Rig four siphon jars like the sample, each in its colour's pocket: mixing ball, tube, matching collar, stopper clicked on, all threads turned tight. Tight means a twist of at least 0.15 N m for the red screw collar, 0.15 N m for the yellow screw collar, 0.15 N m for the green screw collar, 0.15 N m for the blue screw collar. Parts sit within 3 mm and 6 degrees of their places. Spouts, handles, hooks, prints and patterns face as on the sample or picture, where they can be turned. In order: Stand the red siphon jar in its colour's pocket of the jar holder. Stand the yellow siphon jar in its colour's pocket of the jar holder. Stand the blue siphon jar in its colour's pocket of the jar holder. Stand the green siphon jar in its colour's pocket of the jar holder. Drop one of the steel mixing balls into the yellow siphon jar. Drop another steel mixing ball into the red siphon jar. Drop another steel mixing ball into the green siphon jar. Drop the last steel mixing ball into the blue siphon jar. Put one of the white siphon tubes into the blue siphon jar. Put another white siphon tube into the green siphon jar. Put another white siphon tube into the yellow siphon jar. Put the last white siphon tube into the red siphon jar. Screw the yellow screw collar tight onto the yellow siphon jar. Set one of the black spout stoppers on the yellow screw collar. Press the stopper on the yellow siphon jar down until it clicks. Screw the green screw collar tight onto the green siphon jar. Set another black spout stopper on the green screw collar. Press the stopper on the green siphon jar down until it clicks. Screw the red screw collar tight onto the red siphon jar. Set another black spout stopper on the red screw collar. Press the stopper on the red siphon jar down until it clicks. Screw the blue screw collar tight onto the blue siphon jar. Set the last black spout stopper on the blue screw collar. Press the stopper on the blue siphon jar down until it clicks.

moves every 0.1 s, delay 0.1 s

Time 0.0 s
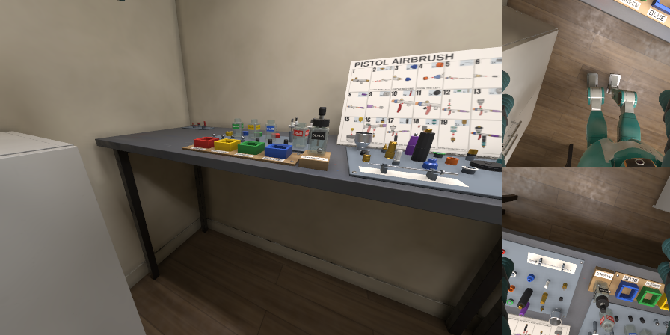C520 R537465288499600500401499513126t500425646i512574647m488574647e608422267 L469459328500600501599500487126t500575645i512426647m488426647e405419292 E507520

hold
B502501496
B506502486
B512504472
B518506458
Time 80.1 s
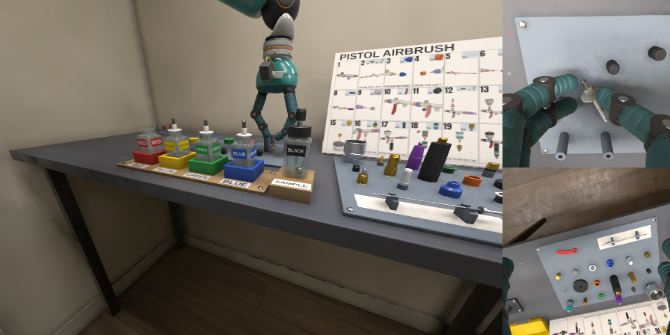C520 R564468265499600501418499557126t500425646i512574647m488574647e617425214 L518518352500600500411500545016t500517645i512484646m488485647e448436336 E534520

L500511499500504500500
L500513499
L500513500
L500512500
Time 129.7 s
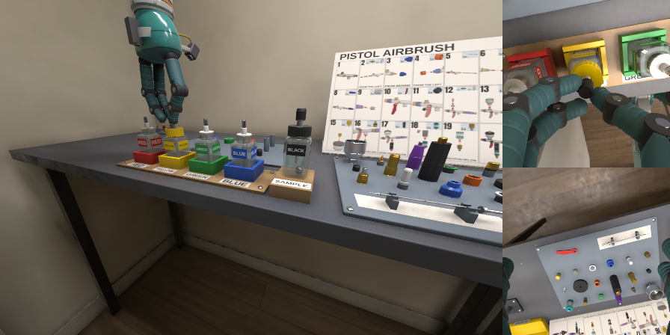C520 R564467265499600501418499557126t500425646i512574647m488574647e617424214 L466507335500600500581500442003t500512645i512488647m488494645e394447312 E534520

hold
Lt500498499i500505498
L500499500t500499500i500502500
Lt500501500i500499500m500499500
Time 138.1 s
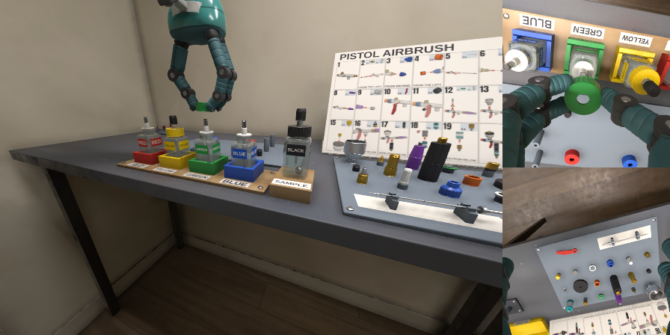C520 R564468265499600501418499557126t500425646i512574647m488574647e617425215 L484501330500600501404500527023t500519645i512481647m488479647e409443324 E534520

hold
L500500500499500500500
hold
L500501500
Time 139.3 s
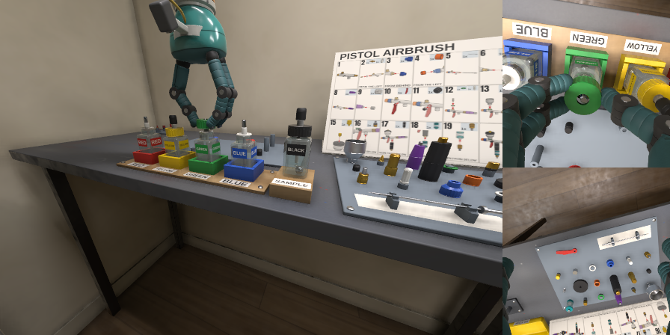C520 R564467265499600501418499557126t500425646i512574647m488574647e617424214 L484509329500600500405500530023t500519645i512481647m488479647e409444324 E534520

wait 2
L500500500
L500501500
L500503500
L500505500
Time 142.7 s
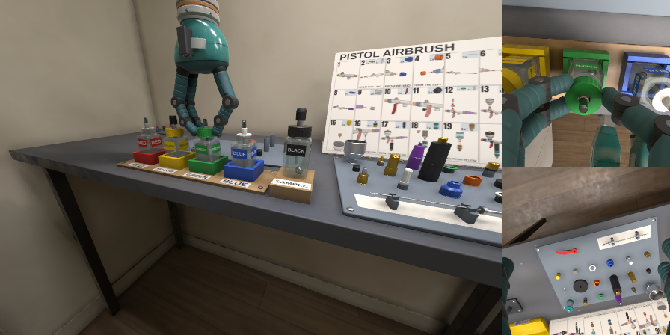C520 R564468265499600501418499557126t500425646i512574647m488574647e617425214 L485512329500600500583500444022t500520645i512481646m488480646e410446326 E534520

L499501499500554499500
L499501498500555500500e500498499
L499501499499555500500
L499501499499554500500
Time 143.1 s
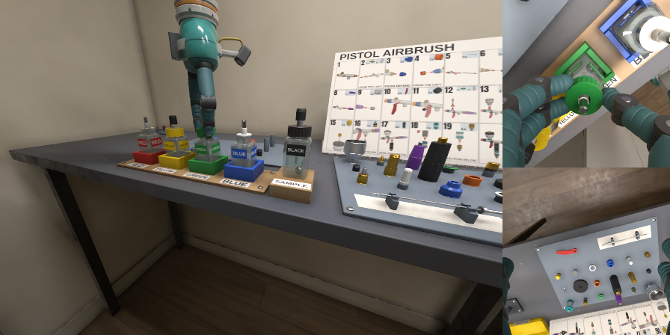C520 R564468265499600501418499557126t500425646i512574647m488574647e617425214 L484512328500600501524501403022t500520645i512481646m488480646e410445326 E534520

L498501499499554500500
L498501500499555500500
L498501500499555500500
L498501500499554500500
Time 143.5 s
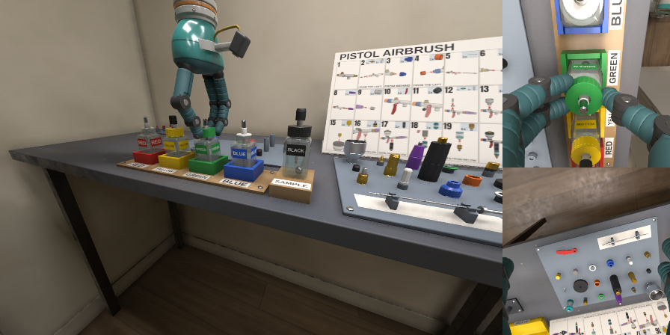C520 R564468265499600501418499557126t500425646i512574647m488574647e617424214 L484512328500600500445500416022t500520645i512481646m488480646e409446326 E534520

L498501500499552500500e498497498
L498501501500541500500
L499501501500528500500
L499501500500514500500
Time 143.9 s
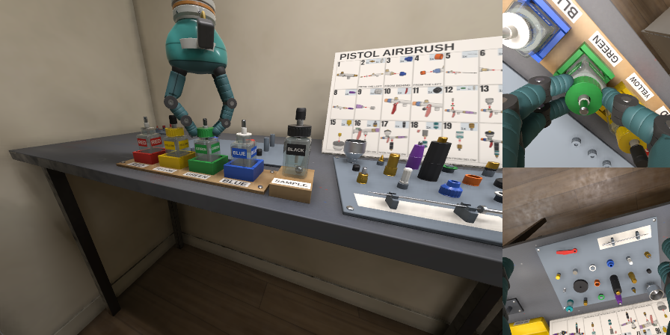C520 R564467265499600501418499557126t500425646i512574647m488574647e617424215 L483512329500600500405500470022t500520645i512481646m488480646e409445325 E534520

hold
hold
Lt500484494i500512496m500513496
L499501500499498501500t500494498i500504499m500504499
Lt500501500i500499500m500499500
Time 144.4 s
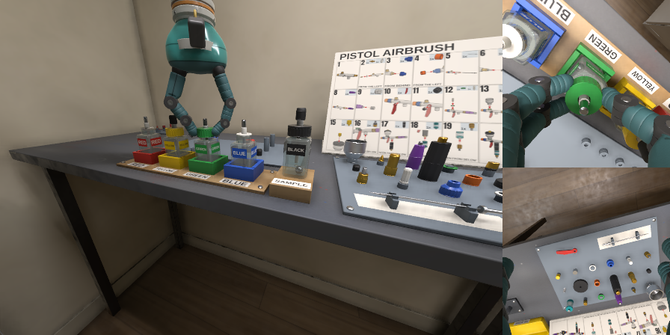C520 R564467265499600501418499557126t500425646i512574647m488574647e617424215 L483512329500600501403500478023t500520645i512481646m488480646e409445325 E534520

Lt500502500i500498500m500498500
L500501501500499500500t500503500i500498500m500498500
L500501501500497500500t500504500i500497500m500497500
L500500500500488500500t500506500i500494500m500495500
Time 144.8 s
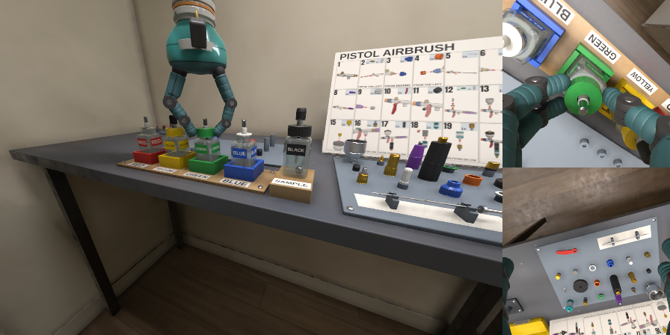C520 R564467265499600501418499557126t500425646i512574647m488574647e617424215 L483512329500600500403500476029t500523646i512478646m488476646e409445325 E534520

L500500499501476500500m500496500
L501500499501461500500i500497500m500499500
L501500500500449500500
L501500500500444500500
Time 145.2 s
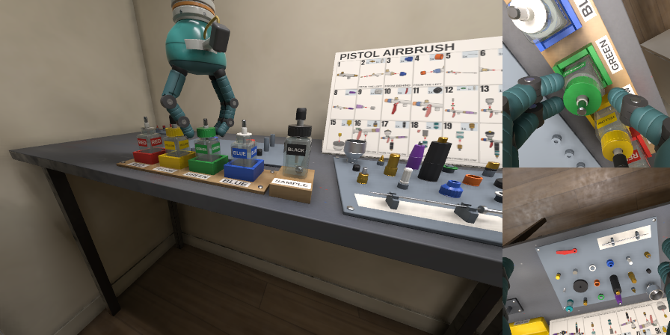C520 R564467265499600501418499557126t500425646i512574647m488574647e617424215 L484512328500600500424500435038t500528646i512473646m488473646e409446325 E534520

L502500500500442500500
L502500500500443501500e503498502
L501500500500443501500
L501500500501442500500
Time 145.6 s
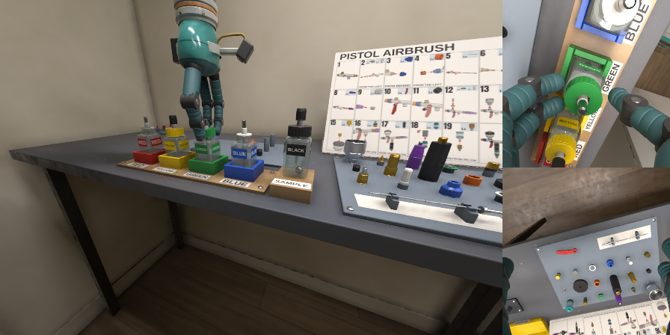C520 R564467265499600501418499557126t500425646i512574647m488574647e617424214 L484512328499600500500500400038t500528646i512473646m488473646e410446326 E534520

L501500500501443500500
L501500501500443500500
L501500502500443500500e502498500
L501500501500442500500
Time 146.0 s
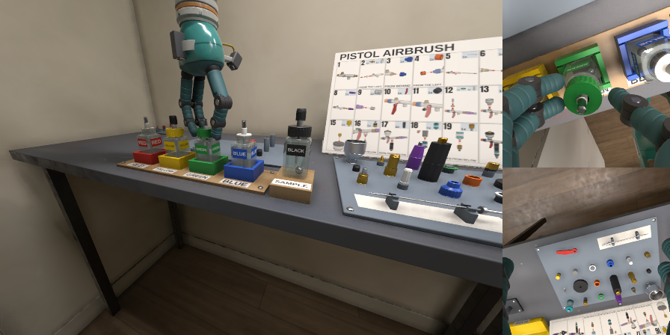C520 R564468265499600501418499557126t500425646i512574647m488574647e617425214 L485512329500600500577500436038t500528646i512473646m488473646e410446326 E534520

L500499501501443500500
L499500501500443501500
L499500501500443501500
L500500501500442500500e500497499
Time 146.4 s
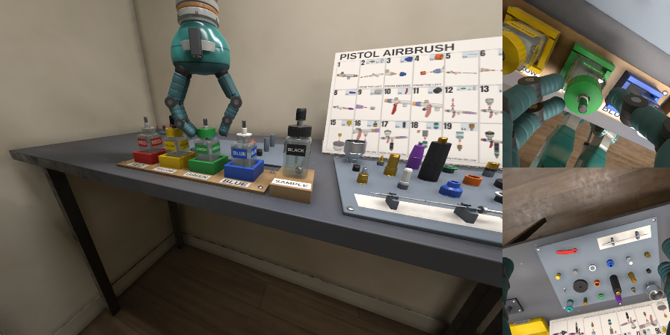C520 R564467265499600501418499557126t500425646i512574647m488574647e617424214 L485512329500600500598500517038t500528646i512473646m488473646e410446326 E534520

L500500501501443500500
L499500501501443501500
L498501500500443501500
L499500500500443500500
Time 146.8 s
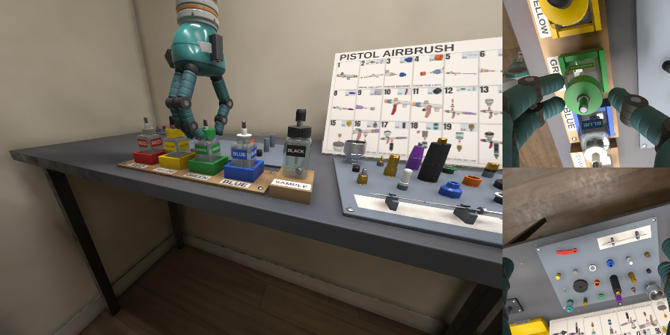C520 R564468265499600501418499557126t500425646i512574647m488574647e617425214 L484512330499600500549500587038t500528646i512473646m488473646e410445326 E534520

L499500500500443500500
L498500500500443500500
L498500500501445500500e499496497
L499500499501457500500
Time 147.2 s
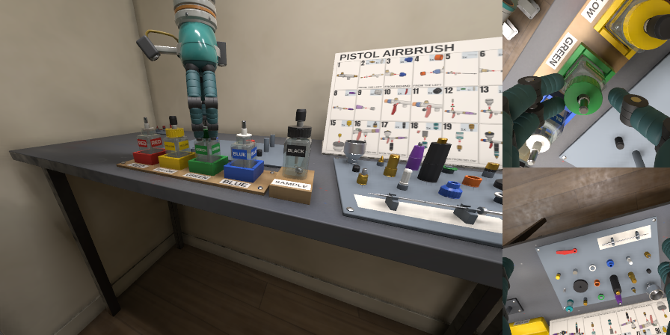C520 R564468265499600501418499557126t500425646i512574647m488574647e617425214 L483513330500600500466500594038t500528646i512473646m488473646e409446325 E534520

L500499499500471500500
L500500500499486500500
L500500501500496500500
hold
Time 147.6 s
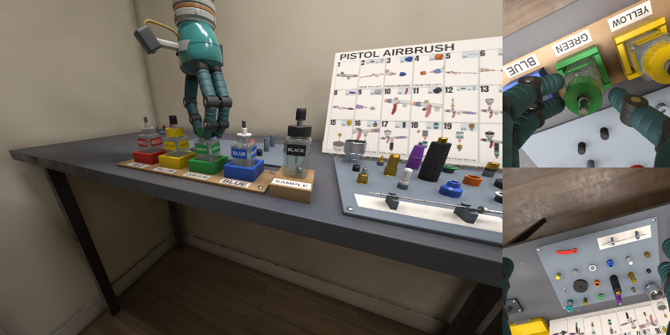C520 R564467265499600501418499557126t500425646i512574647m488574647e617424214 L483512330500600500434500575038t500528646i512473646m488473646e409444325 E534520

hold
L500500500500499500500t500496500i500504500m500503500
L500501500500498500500t500495500i500505500m500504500
Lt500495500m500504500
Lt500495500i500505500m500504500
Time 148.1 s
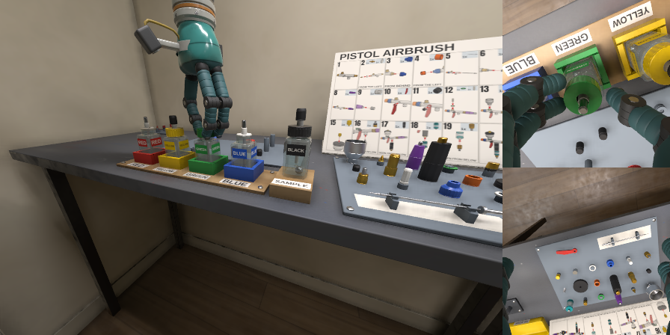C520 R564467265499600501418499557126t500425646i512574647m488574647e617424214 L483512330500600500433500574033t500525646i512476646m488475646e409445325 E534520

L500500500500501500500t500495500i500505500m500504500
L500500500500504500500t500495500i500505500m500504500
L500500500500511500500t500496498i500503499m500502499
L500500500500521500500t500488495i500509497m500508497
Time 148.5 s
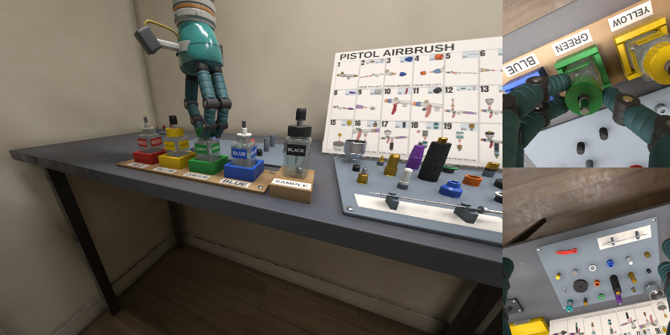C520 R564468265499600501418499557126t500425646i512574647m488574647e617424214 L483512329500600500435500576026t500522646i512479647m488478647e409445325 E534520

L501500501500537500500t500481491i500515494m500514495
L501500501500551500500t500480491i500516494m500516495
L501500501500557500500t500480492i500517494
L501500500500558500500
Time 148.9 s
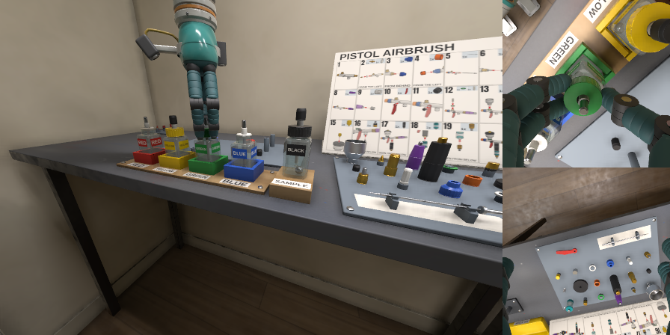C520 R564468265499600501418499557126t500425646i512574647m488574647e617424214 L484512330500600500482500598023t500519645i512480646m488479646e409445325 E534520

L501500500500558500500
L502500500499558500500
L501500499499558500500e502497500
L501500499500558499500
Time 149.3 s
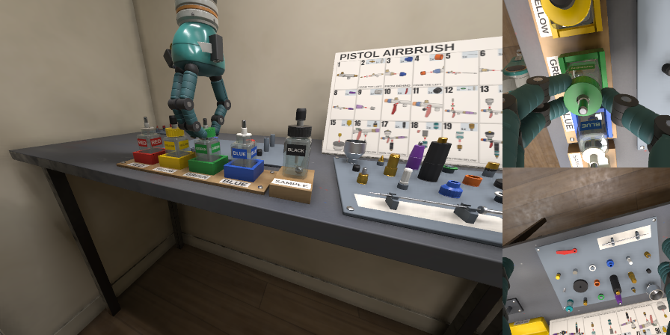C520 R564467265499600501418499557126t500425646i512574647m488574647e617424214 L484513330500600500565500576023t500519645i512480646m488479646e410446326 E534520

L501499499500559499500
L500500499500558500500
L500500498500559500500
L500500498500559500500
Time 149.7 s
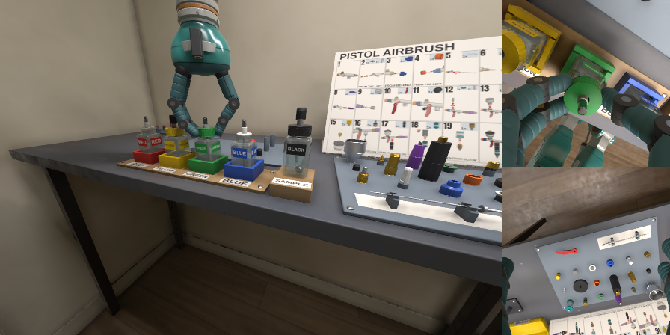C520 R564467265499600501418499557126t500425646i512574647m488574647e617424215 L485512329500600500600500498023t500519645i512480646m488479646e410445326 E534520

L500500499499558500500
L499500499499558500500e499498499
L499500499500558499500
L499500499500558499500
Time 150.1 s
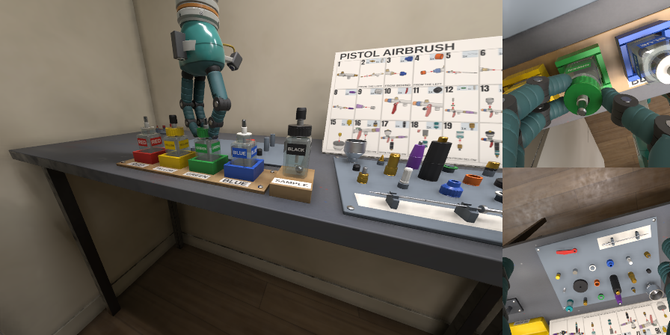C520 R564467265499600501418499557126t500425646i512574647m488574647e617424215 L484512329499600500561500421023t500519645i512480646m488479646e410445326 E534520

L499500499499558500500
L499500500499558500500
L499500500500558500500
L498500500500559500500e499499499
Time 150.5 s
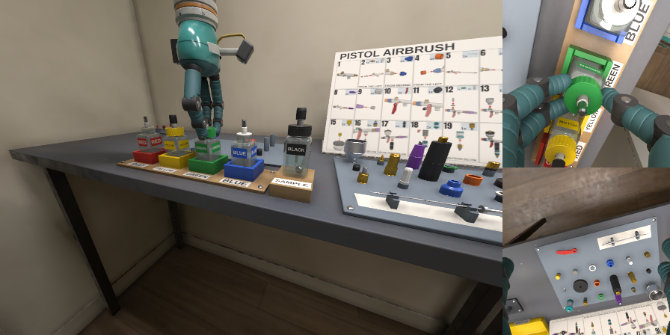C520 R564467265499600501418499557126t500425646i512574647m488574647e617424214 L484513328500600500478500402023t500519645i512480646m488479646e410446326 E534520

L498500500499558500500
L499500501499556500500
L499500501499544500500
L499500500500529500500
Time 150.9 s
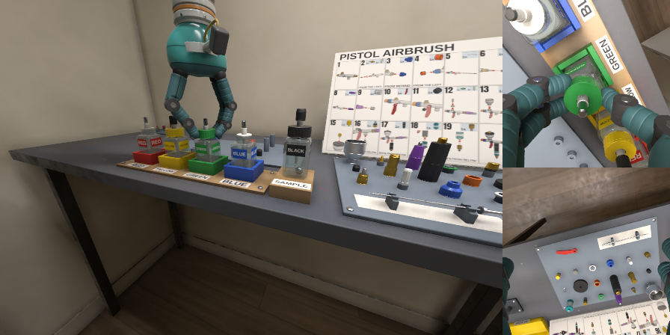C520 R564468265499600501418499557126t500425646i512574647m488574647e617425214 L484513329500600500411500454023t500519645i512480646m488479646e409446325 E534520

L499500500500514500500
L500500500500504500500
hold
hold
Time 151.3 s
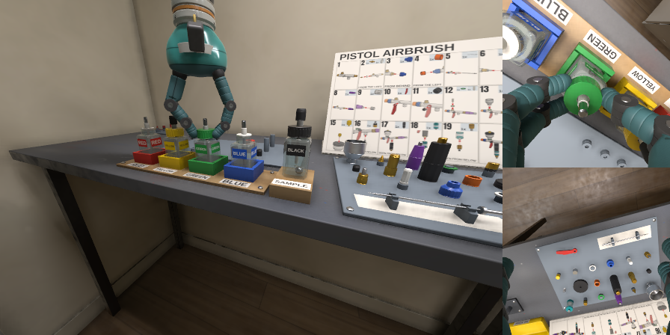C520 R564468265499600501418499557126t500425646i512574647m488574647e617425214 L483513329500600500402500480023t500519645i512480646m488479646e409446325 E534520

L500500500500499500500t500485495i500513496m500512496
L500500500500498500500t500495499i500504499m500504499
Lt500501500i500499500m500499500
Lt500502499i500498500m500498500
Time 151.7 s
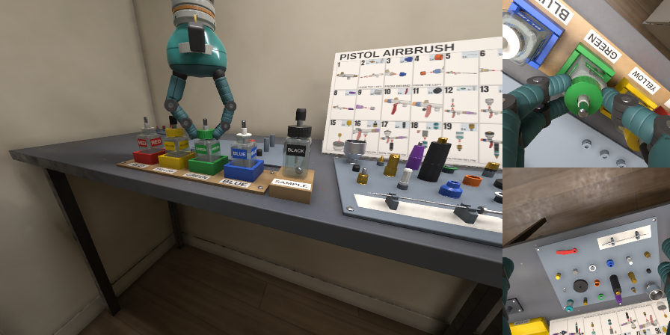C520 R564468265499600501418499557126t500425646i512574647m488574647e617425214 L483513329500600500402500478024t500520645i512480646m488479646e409446325 E534520

Lt500503499i500497500m500497500
L500500500500498500500t500503500i500496500m500496500
L500500500500488500500t500505500i500495500m500495500
L500500499500476500500i500497500m500497500
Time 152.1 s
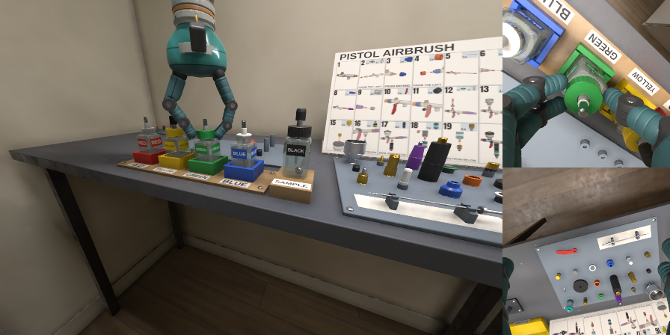C520 R564468265499600501418499557126t500425646i512574647m488574647e617424214 L483513329500600500403500474032t500524645i512475647m488475646e409446325 E534520

L500500499500463501500t500503500m500499500e501497500
L501500499500454501500
L502499499500450500500
L501500500500450500500
